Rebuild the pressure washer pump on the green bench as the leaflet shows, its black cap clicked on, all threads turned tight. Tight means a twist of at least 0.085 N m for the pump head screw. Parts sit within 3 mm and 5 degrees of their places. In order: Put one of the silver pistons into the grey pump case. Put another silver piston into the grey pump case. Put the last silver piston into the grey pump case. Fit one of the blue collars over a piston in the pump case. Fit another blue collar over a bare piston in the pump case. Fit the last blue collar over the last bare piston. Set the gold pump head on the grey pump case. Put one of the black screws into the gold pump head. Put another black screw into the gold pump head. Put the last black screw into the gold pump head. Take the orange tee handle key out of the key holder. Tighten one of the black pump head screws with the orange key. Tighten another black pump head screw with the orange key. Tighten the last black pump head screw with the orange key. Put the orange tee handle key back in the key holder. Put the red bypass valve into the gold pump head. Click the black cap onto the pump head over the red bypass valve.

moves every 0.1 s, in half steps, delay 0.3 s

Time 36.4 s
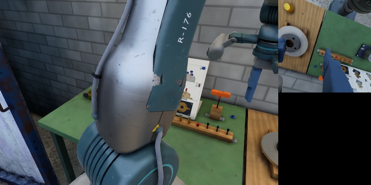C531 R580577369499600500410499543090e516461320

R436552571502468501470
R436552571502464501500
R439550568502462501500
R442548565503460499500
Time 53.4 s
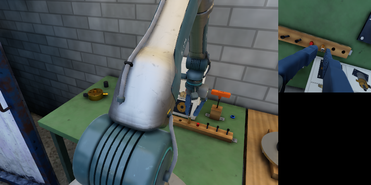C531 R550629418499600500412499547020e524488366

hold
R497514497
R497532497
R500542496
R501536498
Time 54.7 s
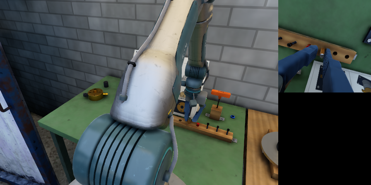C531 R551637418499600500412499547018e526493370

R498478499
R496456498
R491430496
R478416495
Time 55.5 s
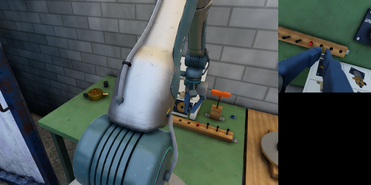C531 R548623418499600500412499547010e522486364

R390476484
R389480486
R387486485
R389492486
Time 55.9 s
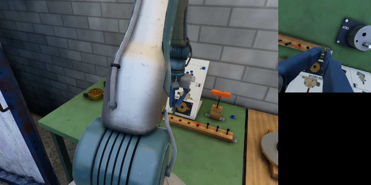C531 R528615415500600500412500547010e510477359

R393502486
R403510488
R430520490
R462524493
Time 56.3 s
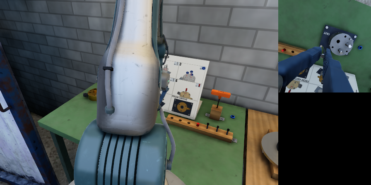C531 R506613413500600500412500547010e499472356

R486518496
R496508498
R499500497
hold
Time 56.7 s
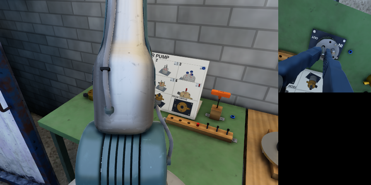C531 R494617411500600500412500547010e491473357

hold
hold
hold
R503498497
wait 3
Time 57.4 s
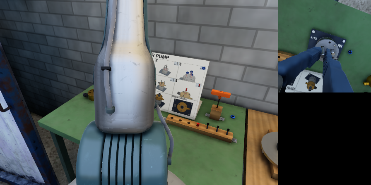C531 R493618411499600500412500547010e491474358

R503502497501500503500
R503508497503500503500
R503518497
R501524498
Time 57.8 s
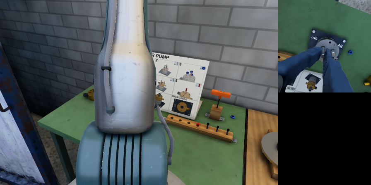C531 R493618411499600500412500547010e491474358

R502532496
R502538496
R502540496
R502534496
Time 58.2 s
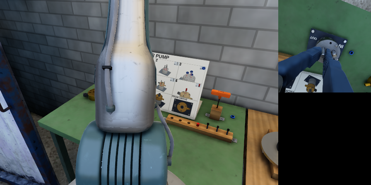C531 R494621412498600501412498547010e492475360

R502524496
hold
R502514496499500502500
hold
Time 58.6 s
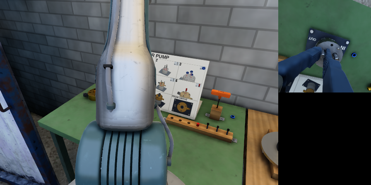C531 R494627412498600501412498547010e493479365

hold
hold
R502506496
R502500496500500500510
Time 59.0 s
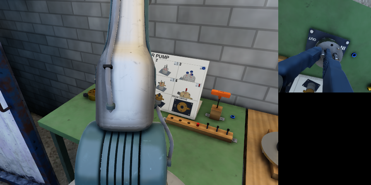C531 R494627412498600501412498547010e493479365

hold
hold
R502498496
R502494496
R500476496
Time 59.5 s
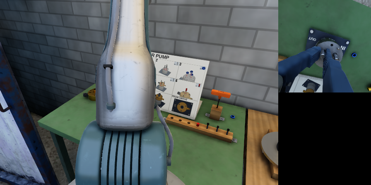C531 R494627412498600501412498547019e493479365

R499454497
R493424501501490503500
R484414508502476505505
R459442524503458508500
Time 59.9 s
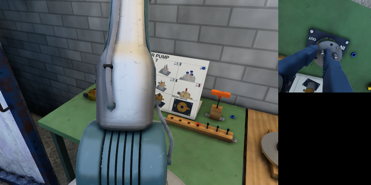C531 R494625412498600501412498547020e493478364

R440484540502442512500
R433522546501434513500
R440536540500432515500
R449542529500432515500
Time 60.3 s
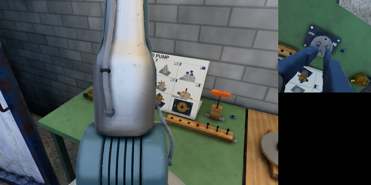C531 R488612415494600502404493528020e491471355

R452542526498432516500
R452546526498432516500
R451552525496432516500
R449562522495434513500
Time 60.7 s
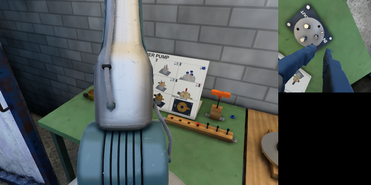C531 R477619423484599496403484481025e488479365

R450568520494440510500
R463562511495458507500
R478544501498476504500
R491522496
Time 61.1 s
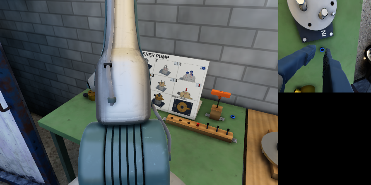C531 R467631428480596483424473441025e484492378

hold
R501500498500500500500
hold
hold
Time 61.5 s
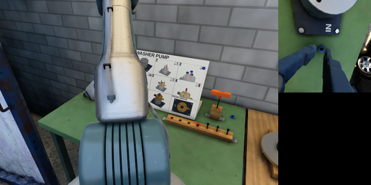C531 R462639429481596478435471430025e481502385

hold
R497512492
R492526488
R491534485
R494528489500500500497
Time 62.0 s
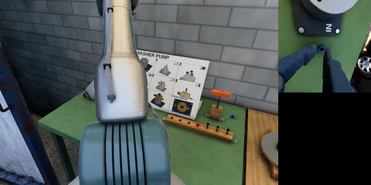C531 R462639429481596478435470430025e480502385

R497520492
R500510496
R499506497
hold
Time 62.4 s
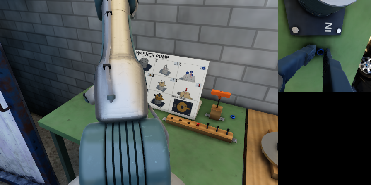C531 R461645427481595477435470430025e479505387

R499504497499500502494
hold
R500502496499500502495
hold
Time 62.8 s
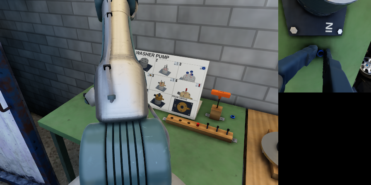C531 R461646427481596478435471430021e479506387

hold
R502484496500498500500
R502462494500494500500
R507430494500482500500
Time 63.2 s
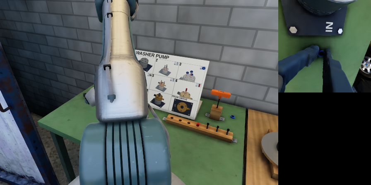C531 R460647427480595478435470430017e479506387

R513408490500466500500
R523400486500452500500
R535406478498442499500
R555424467496436498500
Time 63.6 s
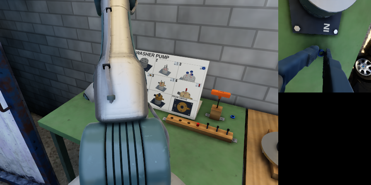C531 R461638427482595476441470425017e479502385

R571442460496436498500
R584462455498444499500
R584478455498454499500
R566496462499470497500
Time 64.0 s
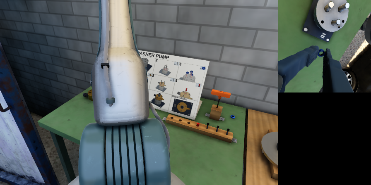C531 R469621422492595471476470408017e480491377

R542506477499484497500
R520506489
R509504493
hold
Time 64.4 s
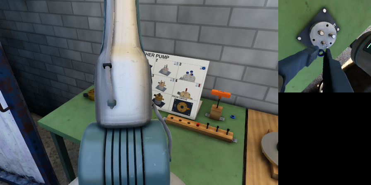C531 R484618415501595469502469405017e485485371

hold
hold
R508502492500498500500
R514508486
